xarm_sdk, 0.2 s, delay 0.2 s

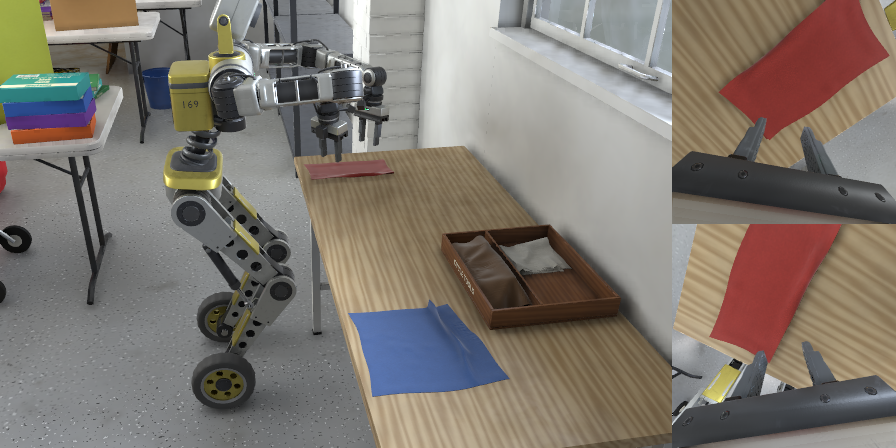R 337 8 89, 7 12 -99, 66 -75 -4, 49. L 479 126 88, -8 -6 -100, -66 75 1, 49. Base. Camera 90 -1918 866, 12 88 -47, 99 -14 0
right.set_servo_cartesian([337.5, 8.3, 88.8, -177.6, -7.5, 40.9])
right.set_gripper_position(380)
left.set_servo_cartesian([479.4, 125.8, 88.5, 179.5, -5.6, -139.0])
left.set_gripper_position(381)
base.move(0.0, 0.0, 0.0)

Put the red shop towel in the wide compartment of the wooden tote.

right.set_servo_cartesian([359.2, 12.0, 83.6, -178.2, -10.1, 57.3])
right.set_gripper_position(435)
left.set_servo_cartesian([456.1, 139.0, 82.8, 181.7, -9.8, -122.9])
left.set_gripper_position(435)
